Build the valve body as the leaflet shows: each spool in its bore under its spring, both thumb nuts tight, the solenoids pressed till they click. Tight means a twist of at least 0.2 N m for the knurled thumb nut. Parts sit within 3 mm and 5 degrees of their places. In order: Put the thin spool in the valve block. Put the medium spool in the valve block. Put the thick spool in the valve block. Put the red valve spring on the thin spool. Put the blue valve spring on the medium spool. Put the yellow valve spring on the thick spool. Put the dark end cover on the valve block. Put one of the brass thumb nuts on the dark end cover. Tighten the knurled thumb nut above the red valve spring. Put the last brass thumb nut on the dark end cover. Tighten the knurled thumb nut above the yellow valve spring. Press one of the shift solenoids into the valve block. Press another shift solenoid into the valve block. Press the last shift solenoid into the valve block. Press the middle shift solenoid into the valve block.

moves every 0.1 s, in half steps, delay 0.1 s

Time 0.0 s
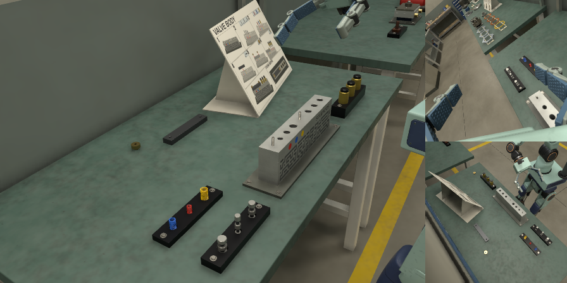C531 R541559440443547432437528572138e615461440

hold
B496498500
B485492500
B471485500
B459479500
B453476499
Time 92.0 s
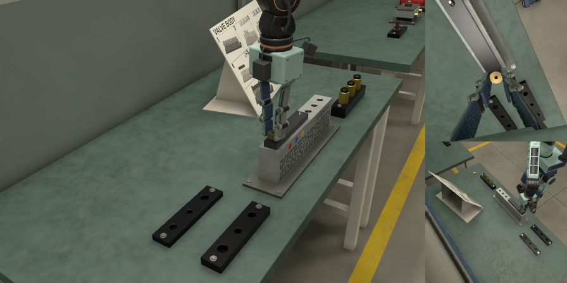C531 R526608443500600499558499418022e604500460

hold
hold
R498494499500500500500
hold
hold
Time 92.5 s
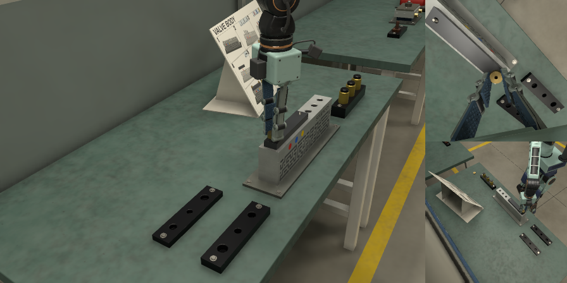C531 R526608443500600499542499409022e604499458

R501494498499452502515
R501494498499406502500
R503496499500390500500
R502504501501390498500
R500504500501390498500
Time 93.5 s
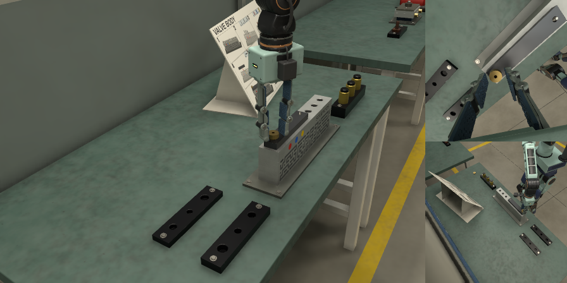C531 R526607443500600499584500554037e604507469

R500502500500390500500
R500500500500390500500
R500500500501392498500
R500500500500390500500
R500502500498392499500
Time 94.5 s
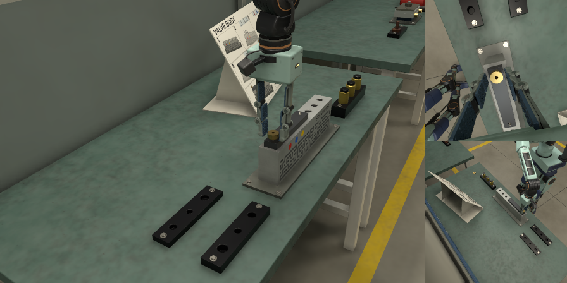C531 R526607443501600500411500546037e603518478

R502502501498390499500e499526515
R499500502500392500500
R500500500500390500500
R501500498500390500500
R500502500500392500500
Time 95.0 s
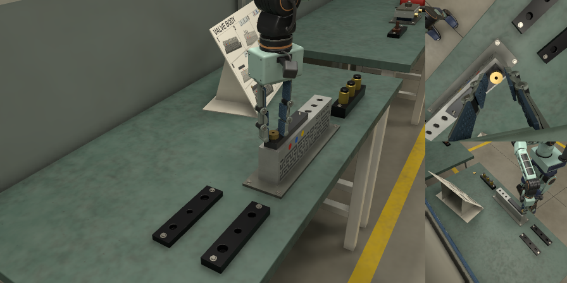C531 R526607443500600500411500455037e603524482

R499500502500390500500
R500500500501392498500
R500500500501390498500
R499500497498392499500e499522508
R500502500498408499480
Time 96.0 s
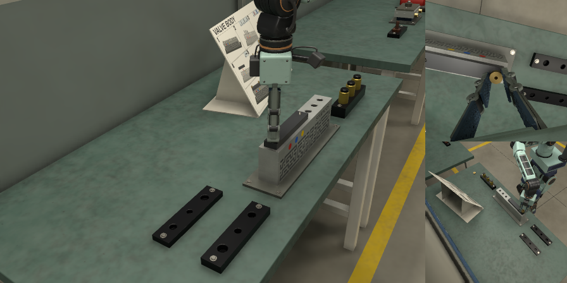C531 R526608443499600500477500403024e603528484

R501498498502610501500
R501498498502610501490
R501498498500612500500
R501498498500610500500
R503498499500610500500e502486494
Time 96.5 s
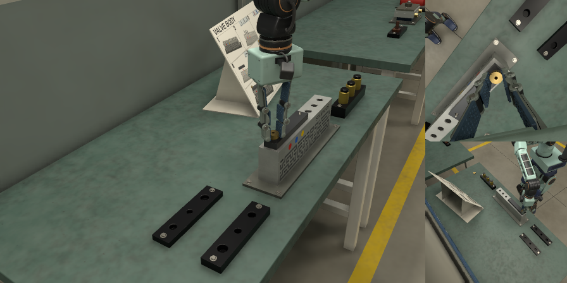C531 R526608443500600500404500472024e603524481

R503498499500608500500
R503498499500610500500
R503496499500608500500
R503496499500608500500
R503496499502610501500
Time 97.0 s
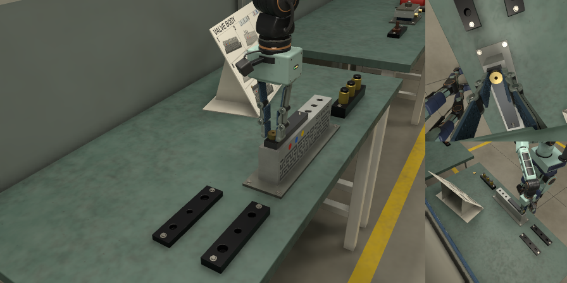C531 R526608443501600499427501569024e603519479

R503496499502608501500
R503496499500612500500
R503496499500610500500
R503496499500610500500
R503496499500610500500
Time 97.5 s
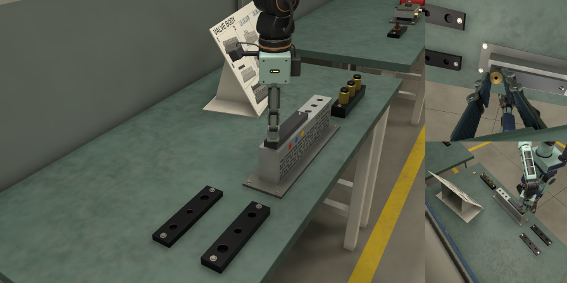C531 R526608443500600499512501599024e604513475

R503494499500610500500
R501494498500608500500
R501494498500608500500
R501494498500610500500
R501494498500610500500
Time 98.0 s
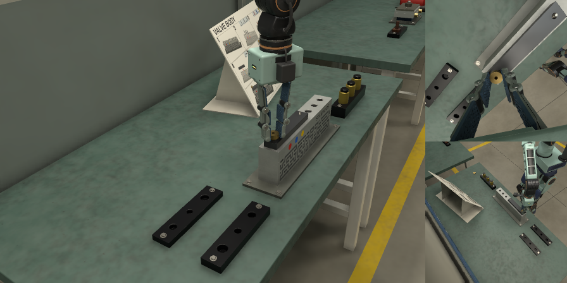C531 R526609443500600498596501529024e604507469

R501494498500610500500
R501492498500608500500
R501492498500608500500
R501492498500608500500
R501492498500602500500
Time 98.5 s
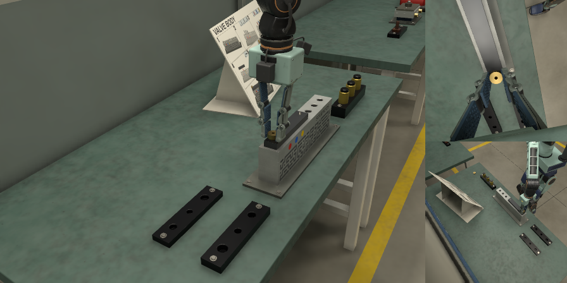C531 R526609443499600499573500431024e604501462

R501492498500562500500
hold
hold
hold
R502498501500500500500
hold
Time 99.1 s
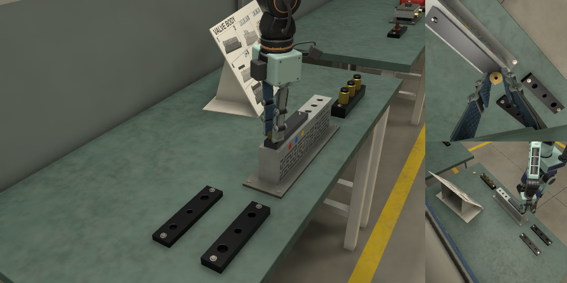C531 R527609443500600499542500409024e604499458

hold
hold
R503496499500454500513
R503492499500406500500
R503494499500390500500
R502502501503392499500
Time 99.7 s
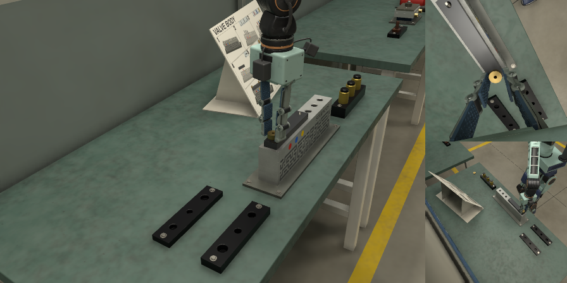C531 R527608442499600499571500429034e604500461

R500504500503390499500
R500502500500390500500
R500502500500392500500
R501502503501390498500
R500500500501390498500
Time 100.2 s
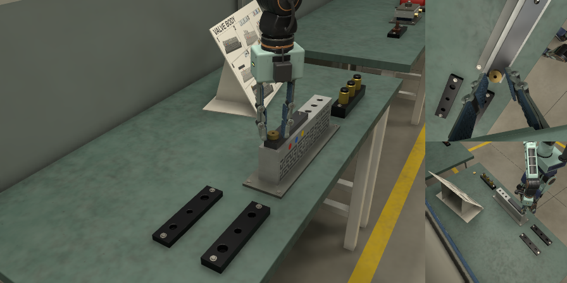C531 R527608443499600499597501525037e604505468

R500500500500392500500
R500502500500390500500
R500502500500390500500
R500502500500392500500
R500500500500390500500
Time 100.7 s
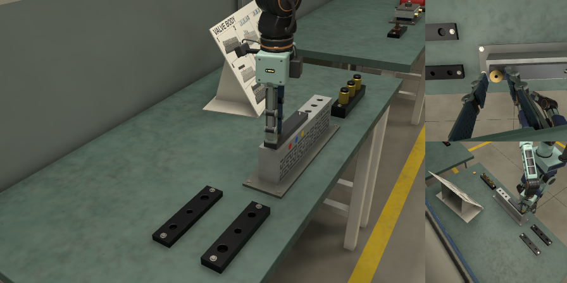C531 R527608443500600499527501596037e604511474

R500500500500390500500
R500500500500392500500
R500502500501392498500
R500502500500392500500
R500502500500390500500
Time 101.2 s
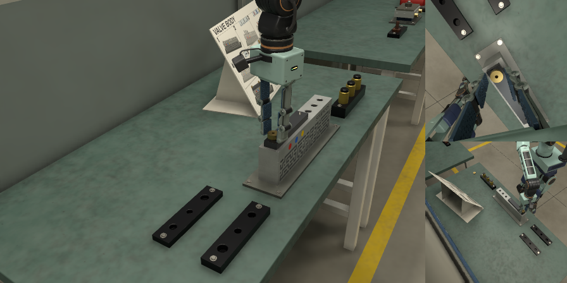C531 R526608443500600500438500578037e604517478

R500500500500390500500
R501500498500392500500
R500500500500392500500
R500500500500392500500
R500500500500390500500
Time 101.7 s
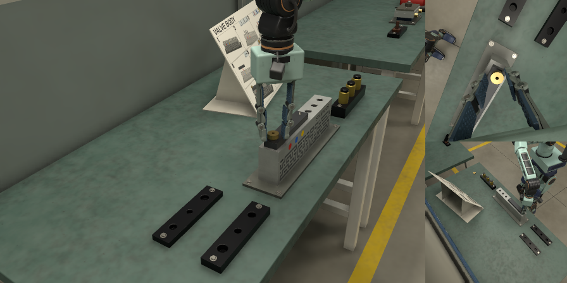C531 R526608443499600499401499486037e604522482

R500502500500390500500
R500502500501390498500
R500500500503390499500e496524505
R501500498500392500500
R500500500500392500500
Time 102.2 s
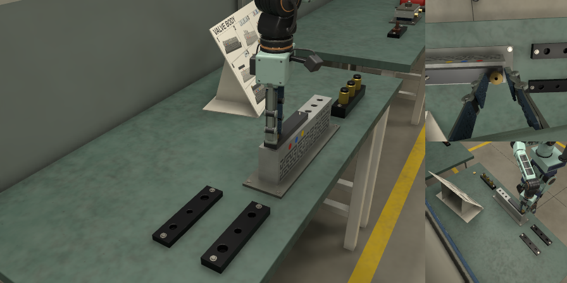C531 R526608443500600499463499407037e603528484

R500500500500406500481
R500502500500484500500
R500502500500566500500
R501500498500604500500
R501500498500610500500
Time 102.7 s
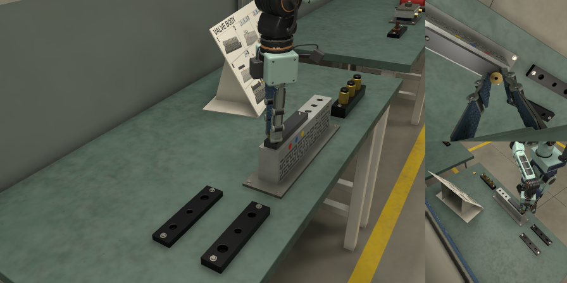C531 R526608443499600499518499402024e603529484

R501500498500610500500e500486494
R501500498500608500490
R501500498500610500500
R502498501500610500500
R502498501500610500500
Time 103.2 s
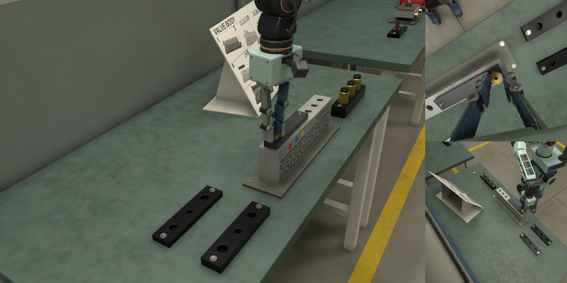C531 R526608443499600500418499443023e603524482

R502498501500608500500e502486494
R502498501500610500500
R502498501499610502500
R503498499499608502500
R504498499500610500500
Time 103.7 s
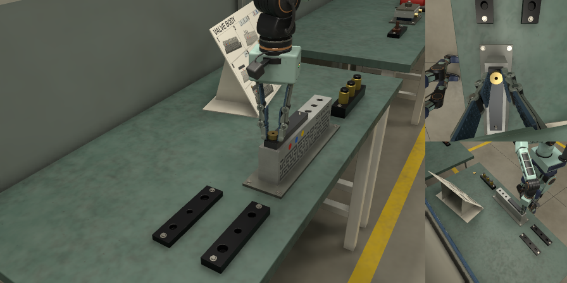C531 R526608443500600500405500533023e604520480

R504498499500608500500
R504498499500612500500
R504496499500608500500
R504496499501608498500
R504496499501608498500
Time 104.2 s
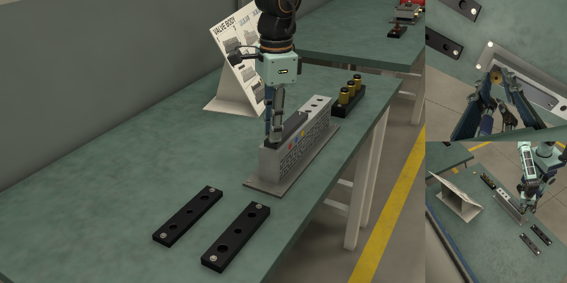C531 R526608443499600499492501600023e604513476

R505496498500608500500
R505496498500608500500
R503496497498608499500
R503496497498608499500
R503494497498604499500
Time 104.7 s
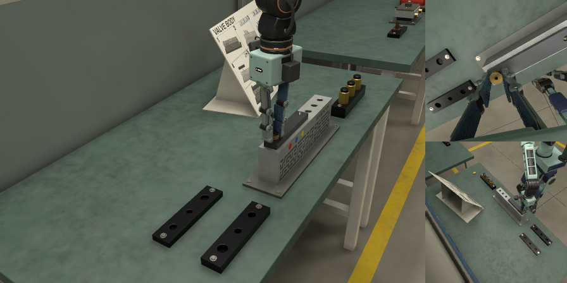C531 R526609443499600500582501557023e604508470

R503494497500578500500
R503494497500550500500
R503494497500538500500
R503494497500536500500
R503494497498534499500
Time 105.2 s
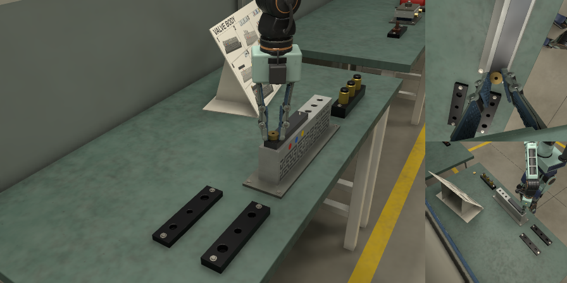C531 R526609443500600500600500492023e604504465

R503494497497540501500
R501494496499566502500
R501494496500594500500
R501492496500608500500
R501492496499600502500
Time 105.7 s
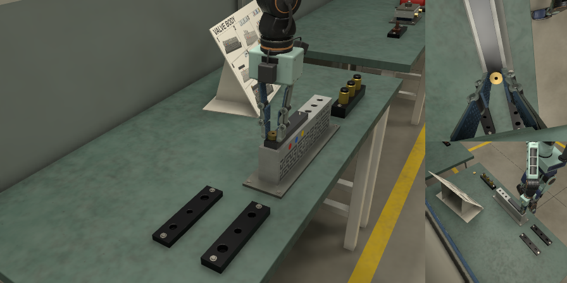C531 R527609443500600499580500439023e604501462

R501492496499562502500
hold
R501492498500502500500
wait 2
R502498501500500500500
hold
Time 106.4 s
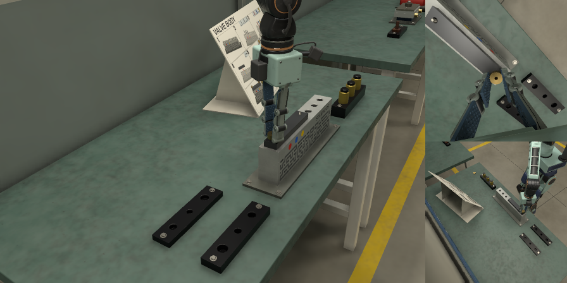C531 R527609443499600499542500409023e604499458

hold
hold
R501496498500458500514
R501494496500418500500
R501494496500406500500
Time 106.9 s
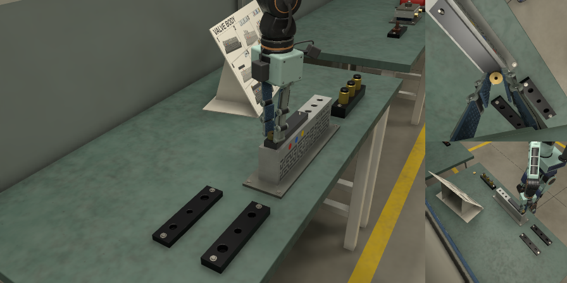C531 R527609443499600499553500415025e604500459

R500500500503404499500
R499502502503404499500
R500502500500402500500
R499500502500404500500
R500502500501406498500
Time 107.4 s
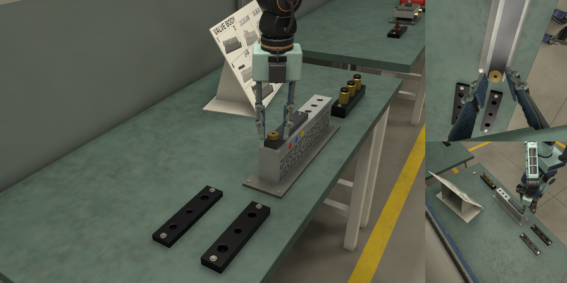C531 R527608442499600499600501491037e604504465

R500502500501404498500
R500502500500402500500
R500500500500406500500
R501502498500404500500
R500500500500406500500
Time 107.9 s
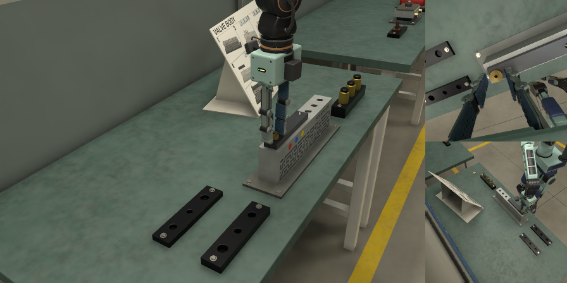C531 R527608443500600500561500579037e604509471

R502500501500404500500
R499500502500404500500
R500502500500418500480
R500502500500490500500
R500500500500568500500
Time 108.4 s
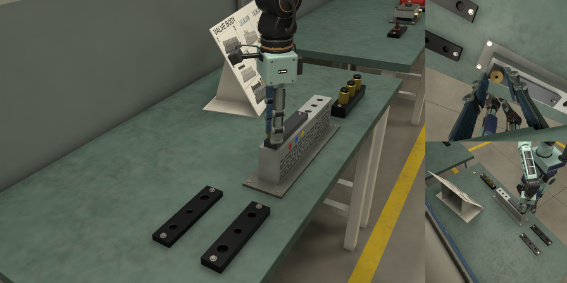C531 R526608443500600499487501599030e604514476

R501498498500604500500
R501498498500610500500
R501498498500610500500
R501498498500610500490
R501496498499610502500
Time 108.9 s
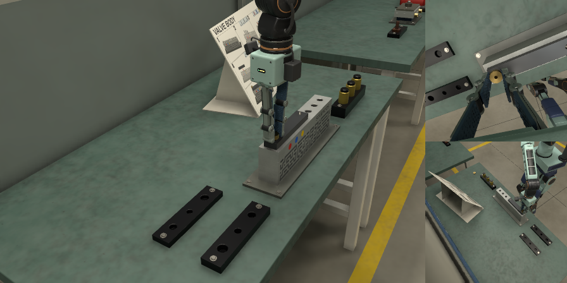C531 R526609443500600499575500566024e604509471

R501496498499608502500
R501496498499610502500
R503496499499604502500
R503496499499582502500
R500500500500464500500
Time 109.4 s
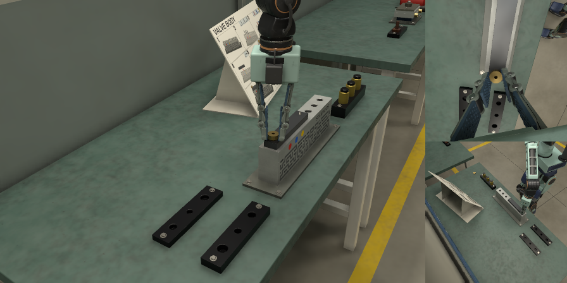C531 R526609443500600499596500474024e604503465

hold
hold
hold
hold
R502500501502512501500
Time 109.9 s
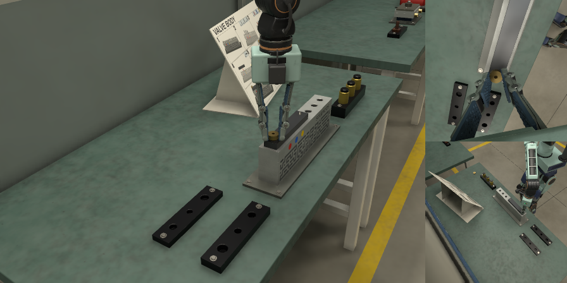C531 R526609443500600499600500496022e604505466

R500498500502528501500
R500498500500536500500
R502498501500536500500
R502498501500522500500
hold
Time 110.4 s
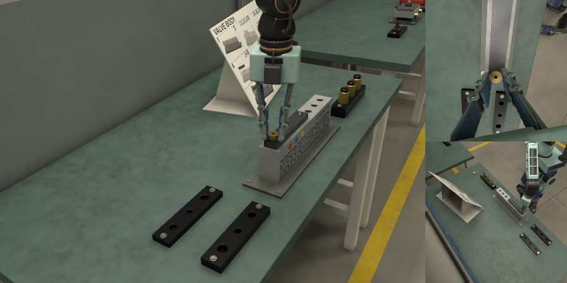C531 R526609442500600500596500474022e604503464

hold
R502480501500504500515
R505464504500502500525
R517456525500488500500
R534472550500468500500
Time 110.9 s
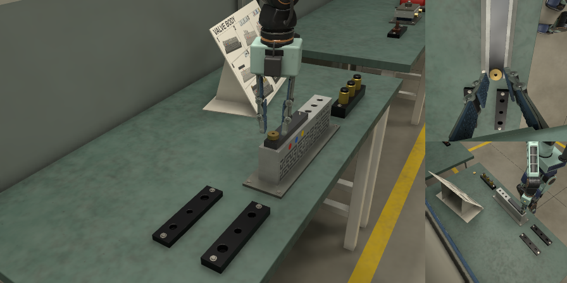C531 R527604443500600500596500474039e605501464

R545490573498454499500
R555500585499446497500
R558506588501442498500
R558508588501440498500
R560510591501438498500
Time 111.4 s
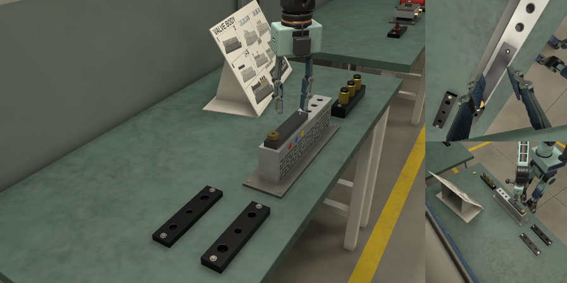C531 R541602464500600500598500522048e618495477

R558510590500440500500
R556510587500442500500
R556512587501442498500
R558514588499440497500
R560514591499440497500
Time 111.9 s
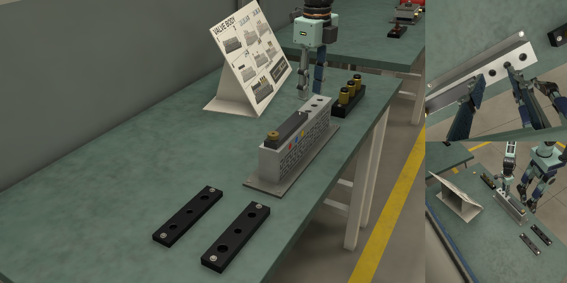C531 R557605489500600500570501571048e634495493

R560514591500440500500
R558514588500440500500
R558514588501440498500
R556514587501440498500
R558514588500440500500e561532538
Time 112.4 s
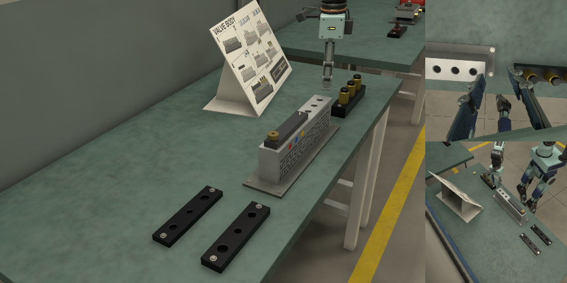C531 R574609514500600499520501598048e651501505

R558514588500442500500e562534534
R560516591500440500500
R556514587500440500500
R558514588500440500500
R558514588502440501500
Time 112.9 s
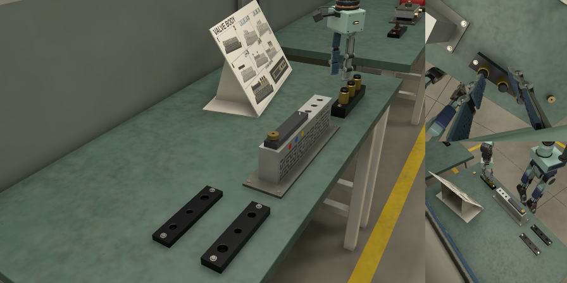C531 R588612536500600499469501595048e667510514

R558514590502440501500
R556516587500440500500
R556524587501440498500
R555532585503442499500
R551542579502446501500
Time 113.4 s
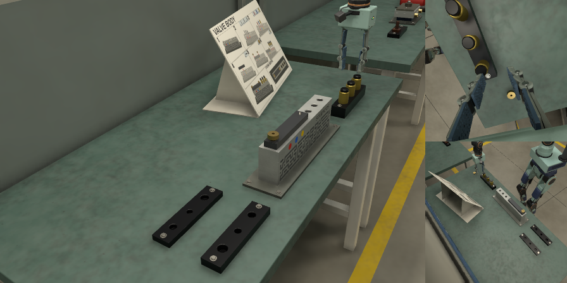C531 R606618562500600499419500559048e677522519

R548552574500448500500
R544556568502454501500
R537550557502460501500
R528536541503470499500
R514522526503482499500
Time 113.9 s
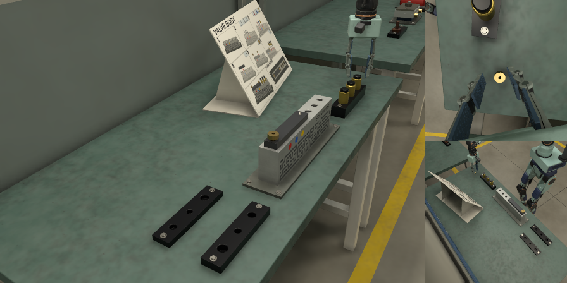C531 R618631581499600499402499520048e679537522

R505508510502492501500
R501502503
R500500500
hold
hold
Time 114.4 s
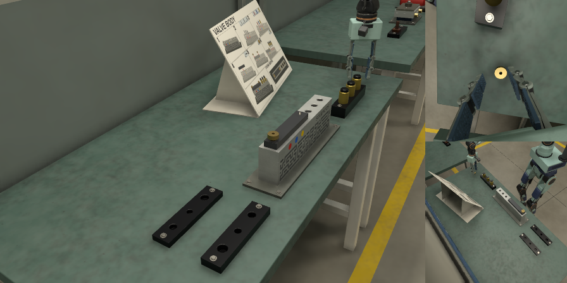C531 R620633583499600499401499514048e678540523

hold
hold
R497498501
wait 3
R491508501501498498500
R485514501499496496500
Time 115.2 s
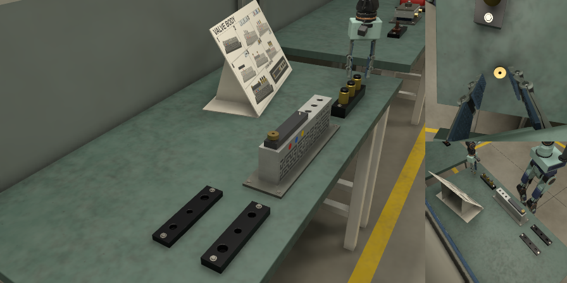C531 R619633583499600499401499514048e678540523

R487520500
R496520501
R500512500
hold
hold
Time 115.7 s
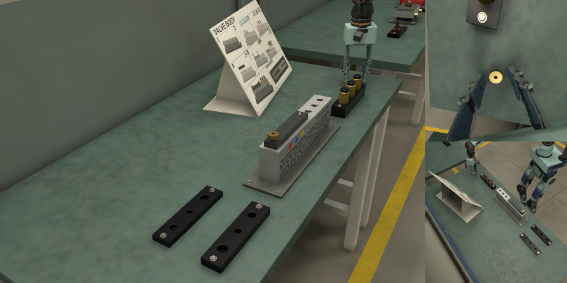C531 R617637583501600499401501512048e674543523

R502500501500500500470
hold
hold
hold
hold
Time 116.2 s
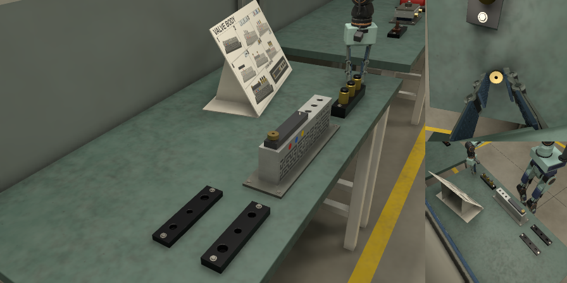C531 R617637583501600499401501512024e674543523

hold
R500500500500500500492
hold
hold
hold
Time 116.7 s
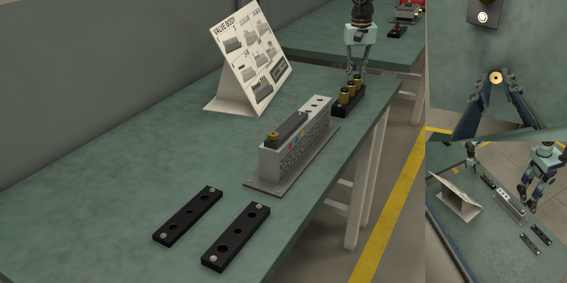C531 R617637583501600499401501512022e674543523

hold
R494482492500494500500
R486464480500488500500
R473452457500478500500
R461452436500468500500
R454450425498464499500
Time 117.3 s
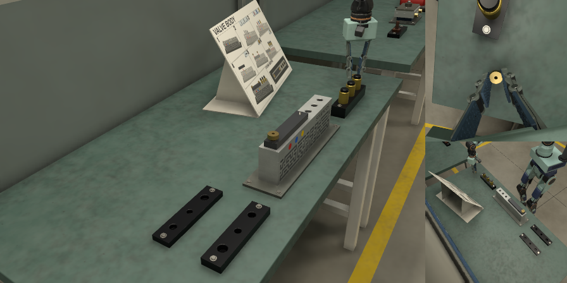C531 R614631578501600500400501502022e676537522

R451450422496462501500
R449456421497460501500e498474495
R447464416497458501500
R447474414497458501500
R444480413497456501500
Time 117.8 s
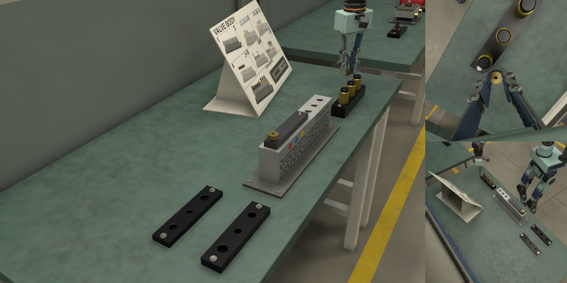C531 R600618557500600500406501466022e676527520

R444482413497454501500
R445484413498454499500
R444484411498456499500
R446486411497456501500
R446486411497456501500
